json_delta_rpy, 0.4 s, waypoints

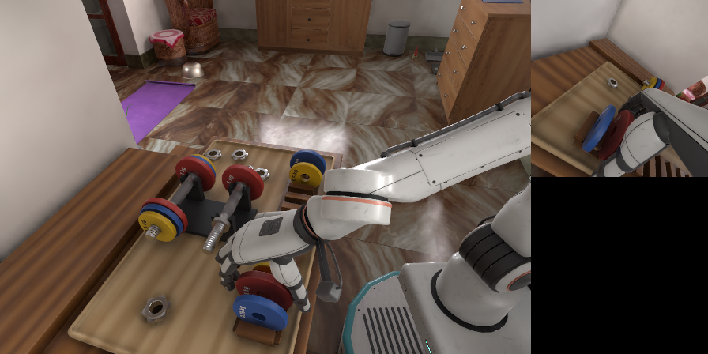R 566 73 54, 0 1 -100, 95 -31 0, 127, tips 31 -15 176, 30 134 178, 6 133 178, -18 139 173, -40 138 151. Base. Camera 543 379 596, 2 -76 -65, -100 1 -4

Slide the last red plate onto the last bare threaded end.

{"arm": {"position": {"x": 0.1, "y": 0.0, "z": 0.0}, "grip": 0.77, "thumb": {"thumb_x": -0.2, "thumb_y": 20.2, "thumb_z": 2.6}, "index": {"index_x": 1.0, "index_y": -14.9, "index_z": 1.1}, "middle": {"middle_x": -0.1, "middle_y": 0.4, "middle_z": 0.0}, "ring": {"ring_x": 0.0, "ring_y": -0.1, "ring_z": 0.0}, "little": {"little_x": -0.3, "little_y": 1.6, "little_z": -0.4}}, "base": {"forward": 0.0, "left": -0.1, "turn_left": 0.0}}
